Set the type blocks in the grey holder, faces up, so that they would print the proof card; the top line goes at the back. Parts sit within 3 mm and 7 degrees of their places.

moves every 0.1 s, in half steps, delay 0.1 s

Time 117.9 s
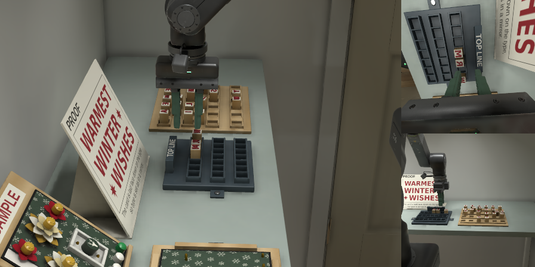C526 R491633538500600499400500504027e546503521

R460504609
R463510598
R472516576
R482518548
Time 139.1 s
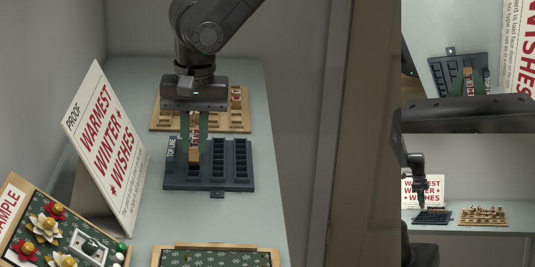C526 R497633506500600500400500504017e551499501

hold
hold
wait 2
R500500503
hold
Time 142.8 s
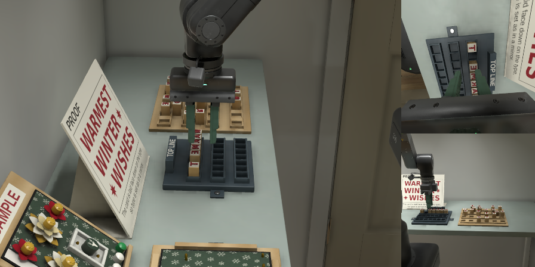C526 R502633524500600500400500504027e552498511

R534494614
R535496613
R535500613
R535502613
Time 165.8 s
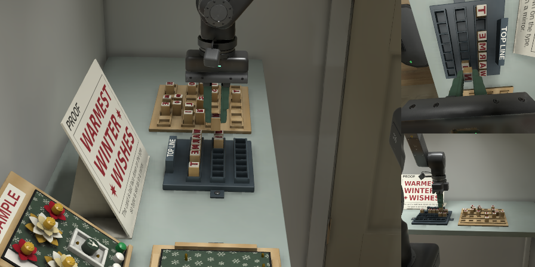C526 R507632531500600500400500504017e555495515

R506508478
hold
hold
hold
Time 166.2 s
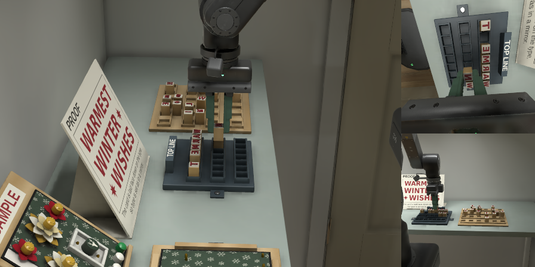C526 R508633528500600500400500504017e555496513

hold
hold
R503500503
hold
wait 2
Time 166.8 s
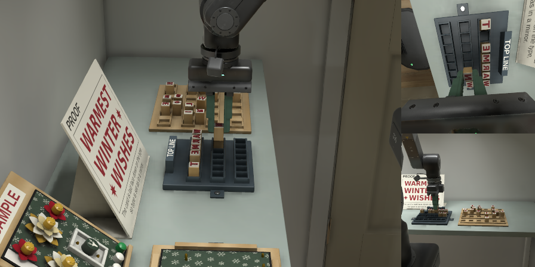C526 R508633528500600500400500504017e555496513

R501510499
R501522499
R501526499
R503522500
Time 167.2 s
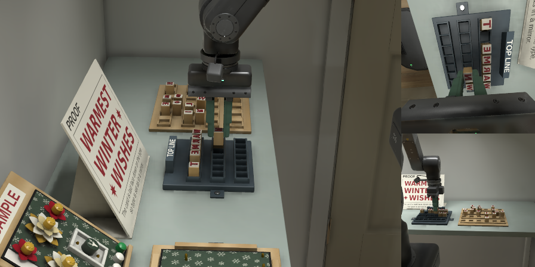C526 R508637528500600500400500504017e552498513

R503518500
R503516500
R501516499
R501512499
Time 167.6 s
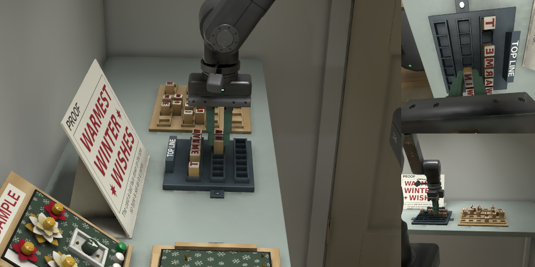C526 R508641528500600500400500504017e549500513

R501508501
hold
hold
R503498500501500501510
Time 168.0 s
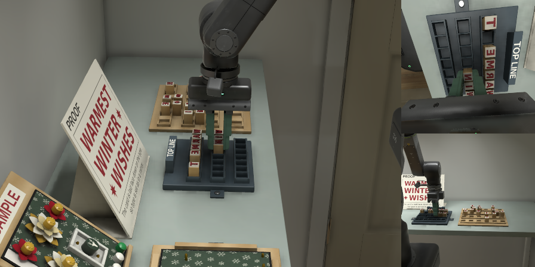C526 R508642528500600500400500504017e548501513

hold
R501496501500500500500
hold
hold
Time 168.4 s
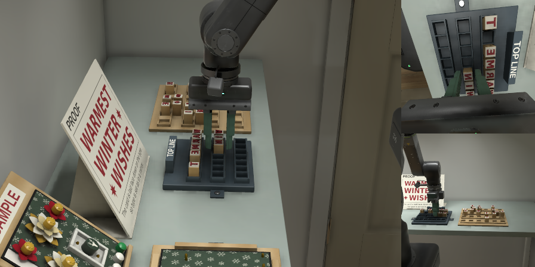C526 R508641528500600500400500504027e548501513

R501500499
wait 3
R503480500
R503462503
R501462518
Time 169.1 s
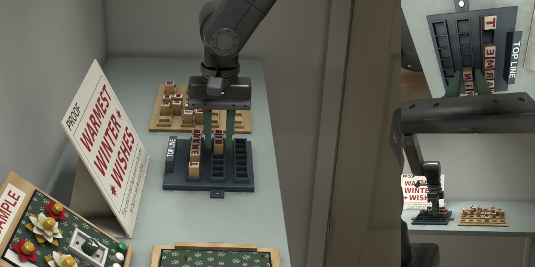C526 R508639528500600500400500504027e551498513

R498476538
R495484568500498500500
R495486596
R494490616
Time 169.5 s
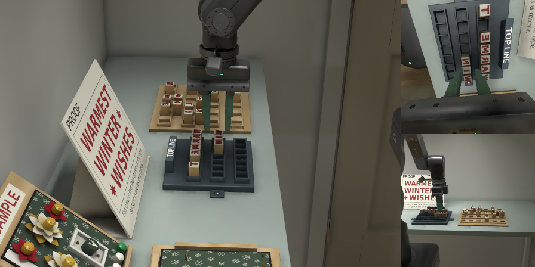C526 R507634539500600500400500503027e553497521

R491492624500498500500
R491494627
R494496627
R492500626503498500500
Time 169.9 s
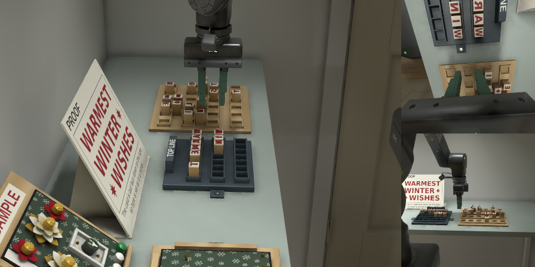C526 R505633565500600499400500502027e552501537

R492500626
R492502626
R491504624501498501500
R491508619
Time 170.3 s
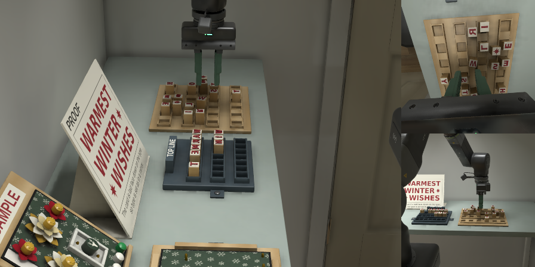C526 R503633592500600500400500501027e550508552

R493510606500498500500
R496512578
R499514551
R499508523
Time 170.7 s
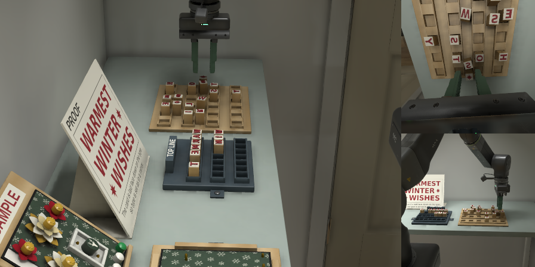C526 R502636612500600499400500500027e548516563

R501502507
hold
hold
hold
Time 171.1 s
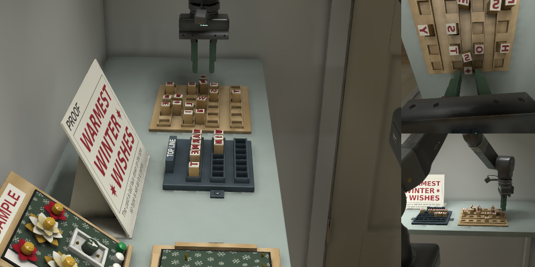C526 R502637615500600499400500500027e548517563

hold
R502496496
R500496494
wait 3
R503514497
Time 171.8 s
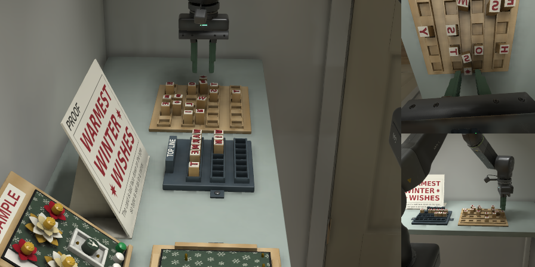C526 R501637614500600500400500500027e548516563

R503528497
R501528499
R500518500501500501483
R501508499
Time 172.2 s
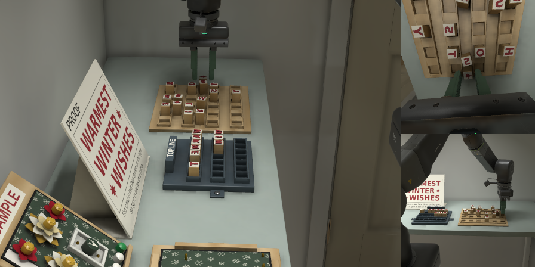C526 R501642614500600500400500500027e546519564

R503502497
R501500499
hold
R501498499500500500493
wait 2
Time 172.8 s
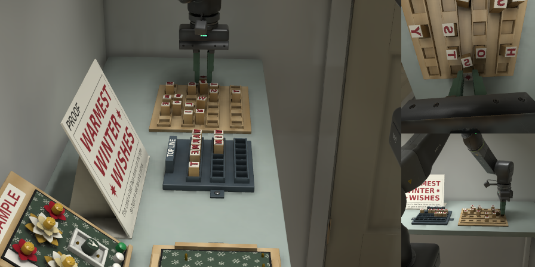C526 R501643614500600500400500500017e546520564

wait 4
R501486499
R501470499
R501456499
R503450494
R502460482
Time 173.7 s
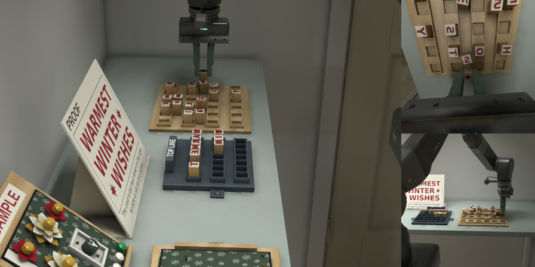C526 R501636614500600500400500500017e549515562

R504476460
R505486432
R505488407
R507488388500502500500
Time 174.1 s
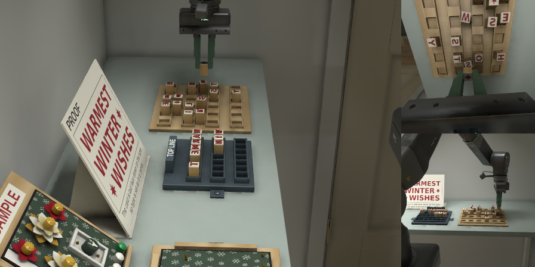C526 R502632604500600500400500500017e551508554

R507490380
R509494379
R508496377
R508496377499502499500
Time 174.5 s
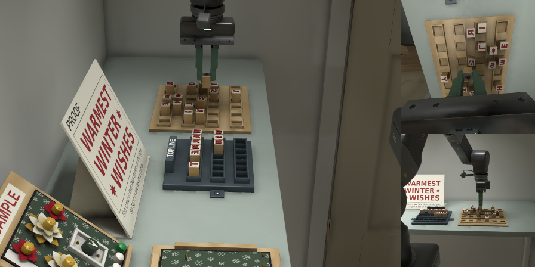C526 R503630579500600500400500501017e552501540

R508496377
R509498379
R509498379
R509498379499502501500
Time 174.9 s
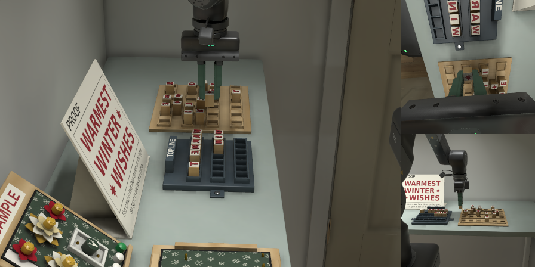C526 R505630553500600500400500502017e554497525

R508500377
R508502377500502500500
R507504380
R509506387
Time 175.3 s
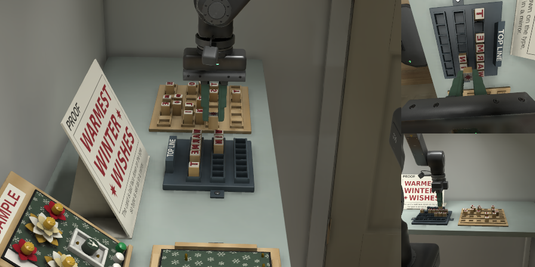C526 R506630527500600501400500503017e556495510

R508508398
R506510422497502500500
R504510449
R502506476
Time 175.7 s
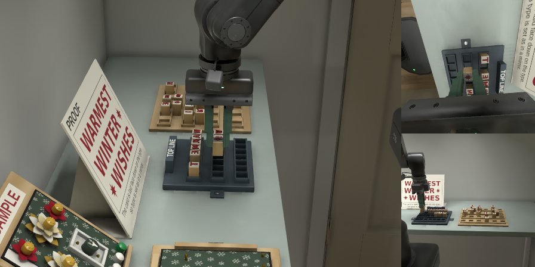C526 R507632507500600500400500504017e556496501

hold
hold
hold
hold
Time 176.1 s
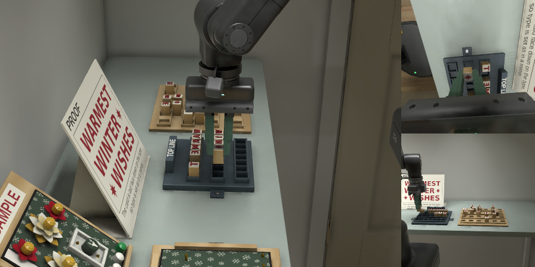C526 R507633506500600500400500504017e556496500

hold
R501500504
hold
hold
hold
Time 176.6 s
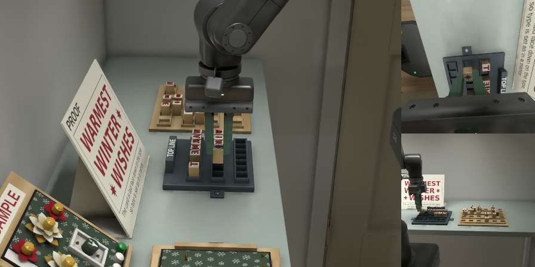C526 R507633506500600500400500504017e556496501

R503510500
R501522499
R501526499
R503522500
R503518500
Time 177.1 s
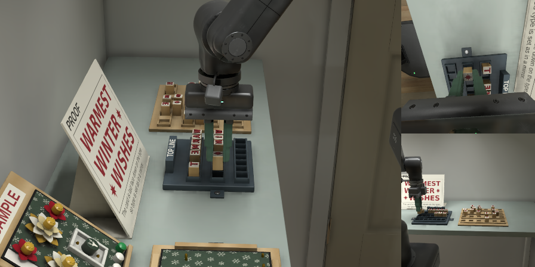C526 R507637506500600500400500504017e552499500

R503516500
R501516501
R501512501
R501506501
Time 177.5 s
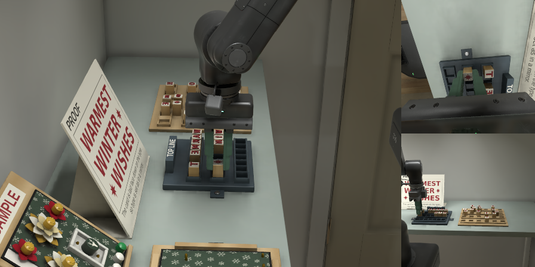C526 R507641506500600500400500504017e550501499

hold
R503500500
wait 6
R503500500500500500510
R503498500500500500506
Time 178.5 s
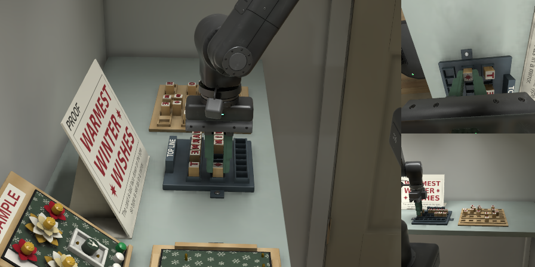C526 R507642506500600500400500504017e550501499

hold
hold
hold
hold
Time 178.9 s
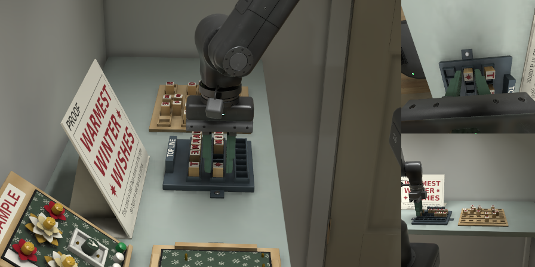C526 R507642506500600500400500504023e550501499

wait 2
R500480500
R500464503
R501464518501506501500
R502476540500516500500
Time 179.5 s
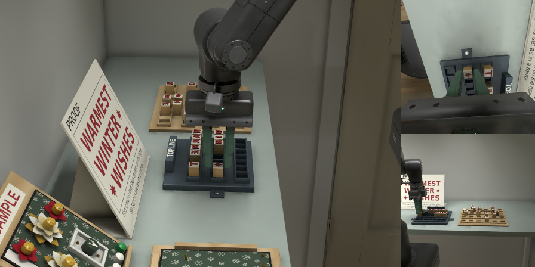C526 R507637506500600500400500504023e554498501

R498484571500528500500
R495486599500536500500
R494490616500544500500
R494492624500548500500
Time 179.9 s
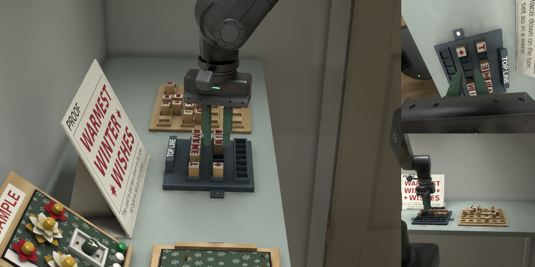C526 R506634523500600500403500526023e554497512

R495494629500550500500
R495496629501550501500
R495498629503550500500
R495498629501548499500
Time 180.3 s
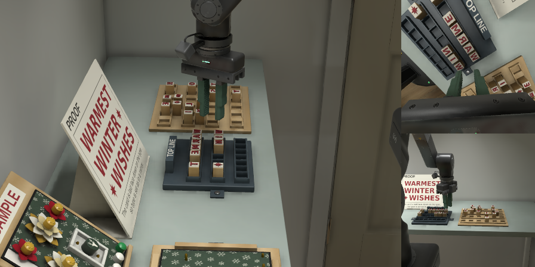C526 R505633550500600499419500559023e552499528

R492500629500548500500
R494502627501550501500
R494504627503550500500
R494504627503548500500
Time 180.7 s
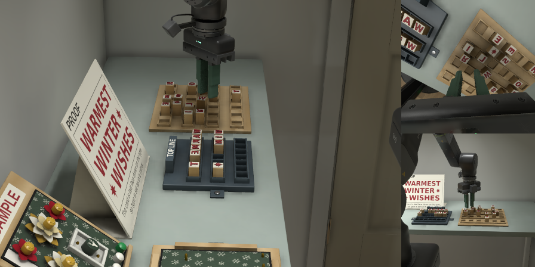C526 R503633577500600499446500584023e550504544

R495508620500546500500
R496510606500542500500
R496512581501532499500
R499512551503520500500
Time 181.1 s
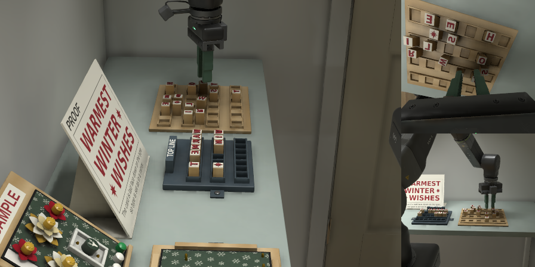C526 R502635602500600499476501597023e548512557

R501508524501510501500
hold
hold
R500498497
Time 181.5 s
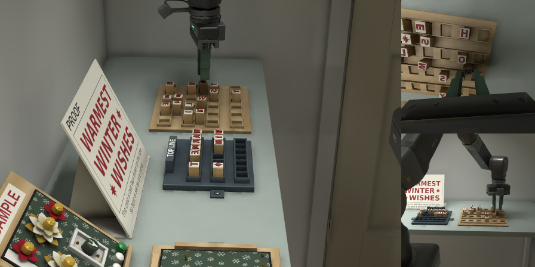C526 R502637607500600499482500598023e548514559

hold
hold
R500496497
hold
hold
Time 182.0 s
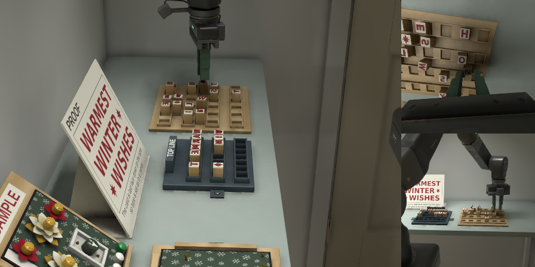C526 R501637607500600500482500598023e548514559

hold
R502514496
R502528496
R501528499
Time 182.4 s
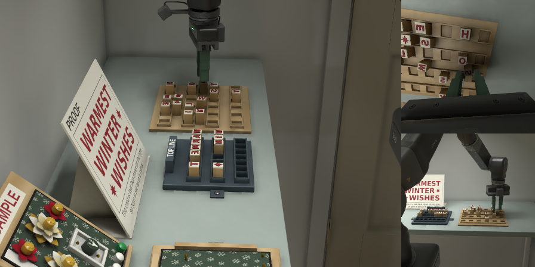C526 R501640607500600500482500598023e547516559

R501518499500500500487
R501508499
R501502499
hold
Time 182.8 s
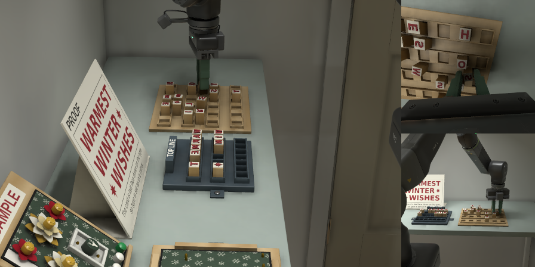C526 R501643607500600500482500598023e546517560

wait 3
R501498499500500500493
hold
hold
R503486497
R503470497
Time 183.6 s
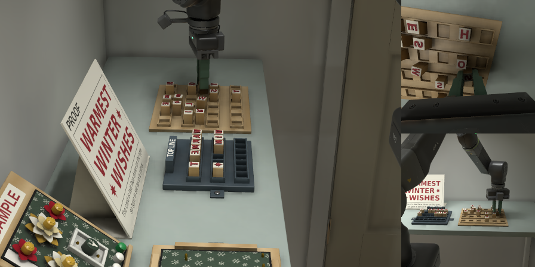C526 R501642607500600499482501598017e546517560

R501456499
R502452496500502500500
R499460482500510500500
R501474460500520500500
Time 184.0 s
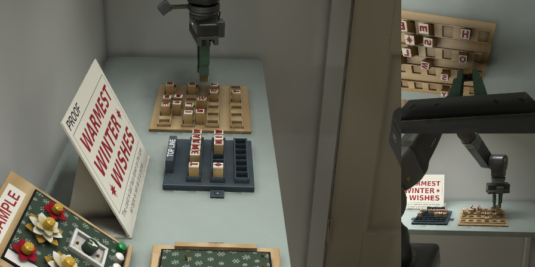C526 R501633605500600500485500599017e549512557

R499484432500534500500
R497488407500548500500
R496490388500558500500
R498492381500564500500
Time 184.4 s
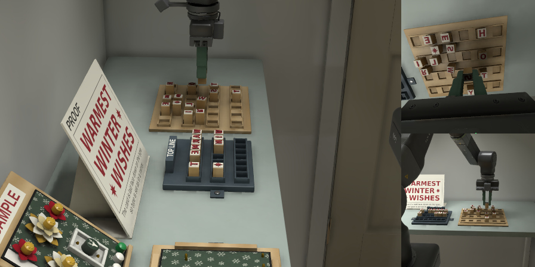C526 R500631587500600500518500598017e550505546

R496494380500566500500
R495494378500566500500
R495496378497566500500
R496496380499566501500
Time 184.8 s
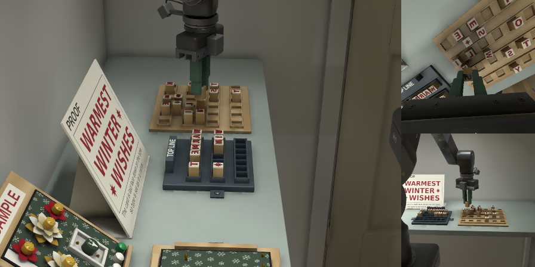C526 R499630562500600500562500579017e551500532

R496498380499566501500
R496500380499566501500
R496502380499566499500
R496504380499564499500
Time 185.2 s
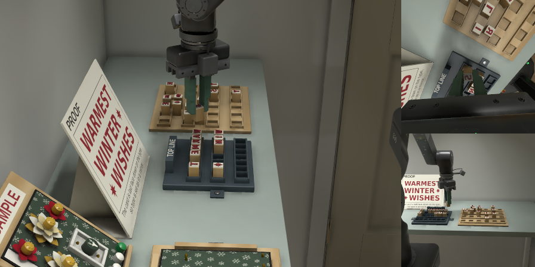C526 R498630536500600501591500541017e551498518

R497506387499562501500
R497508398499556501500
R496508424499542501500
R499510449499528501500
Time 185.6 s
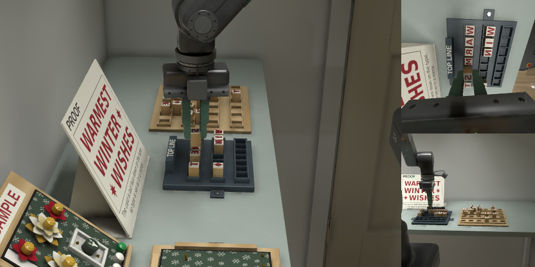C526 R497632515500600501600500503017e551499506

R501508477499514501500
hold
hold
R501498501500500500500
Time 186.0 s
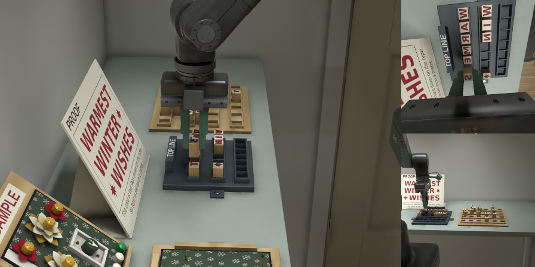C526 R497633512500600500600500496017e551499504

R503500500
R501510499
R501520499
R500524500
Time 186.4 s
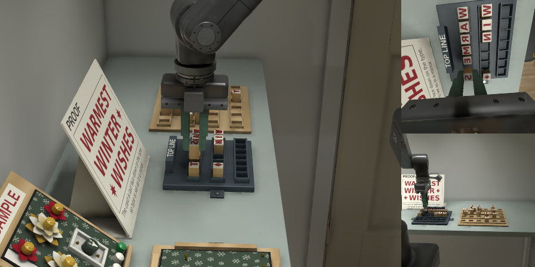C526 R497636512500600500600500496017e549501504

R501522501
R501520501
R503518500
R503514500
